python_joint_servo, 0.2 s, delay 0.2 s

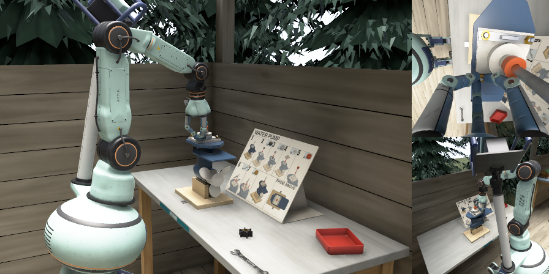R joints -8 -19 123 2 58 34, 300 58 995, 9 8 -99, 89 -45 4, 7, tips 0 -10 145, 7 12 146, -11 -3 144. Torso joints 141. Base. Camera -430 -1377 1313, 46 87 -20, 88 -47 0
arm.servo_j([-0.148, -0.326, 2.151, 0.039, 1.020, 0.592])
arm.gripper.move(0.007)
arm.move_thumb(0.000, -0.010, 0.145)
arm.move_index(0.007, 0.012, 0.146)
arm.move_middle(-0.011, -0.003, 0.144)
torso.move(0.141)
base.move(0.000, 0.000, 0.000)

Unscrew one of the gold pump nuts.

arm.servo_j([-0.146, -0.325, 2.151, 0.038, 1.016, -0.276])
arm.gripper.move(0.000)
arm.move_thumb(0.000, -0.003, 0.141)
arm.move_index(0.001, -0.001, 0.140)
arm.move_middle(-0.002, -0.001, 0.140)
